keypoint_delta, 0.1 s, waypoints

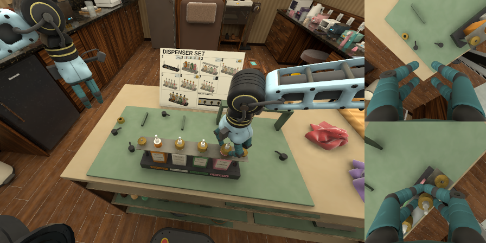R 156 384 245, 13 99 8, 53 0 -85, 0, tips 18 -8 126, 19 4 125, -19 22 131, -19 -20 131. L -292 288 355, -1 100 0, 67 0 -74, 23, tips 19 19 131, 19 -20 131, -19 -20 131, -19 20 131. Base. Camera 547, 0 74 67, 100 0 0

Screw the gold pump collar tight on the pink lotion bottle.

R500499500499501500500501500t500501500i500497499m500478491r500522491 L500500500497500503504500497t500500500i500500500m500499500r500500500 B500500501
